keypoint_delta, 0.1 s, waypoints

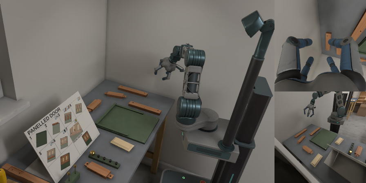R 256 809 1652, -28 84 46, -91 -8 -40, 75, tips 0 -47 157, 47 0 157, 0 47 157, -47 0 157. Base. Camera 1850, 5 51 86, 100 -10 0

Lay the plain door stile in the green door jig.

R500500500504500502495500498t500501500i499500500m500499500r501500500 B584505575
